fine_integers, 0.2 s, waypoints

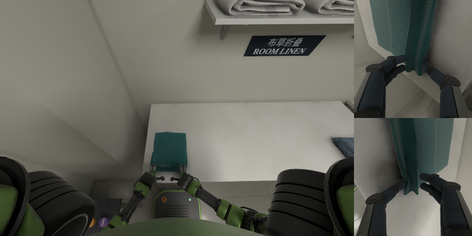R 316 -39 836, 71 2 -70, 70 -3 71, 29, tips 0 -24 146, 12 23 147, -12 23 147. L 320 169 837, 71 3 -71, -71 3 -71, 29, tips 0 24 146, 12 -23 147, -12 -23 147. Base. Head 0 55. Camera 103 0 1802, 57 0 -82, 0 -100 0
31576,-3874,83626,17863,17505,7686,2933,0,-2378,14584,1152,2271,14662,-1152,2259,14667,32035,16879,83733,-17305,17597,-6839,2934,0,2384,14566,1152,-2259,14694,-1151,-2261,14679,0,0,0,5,9585

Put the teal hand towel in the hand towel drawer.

31542,-3923,83660,17847,17551,7687,3594,0,-2742,14583,1151,2592,14661,-1152,2615,14665,32032,16877,83738,-17301,17679,-6919,3596,0,2660,14565,1152,-2631,14693,-1152,-2617,14677,-17,-26,-4,-22,9582
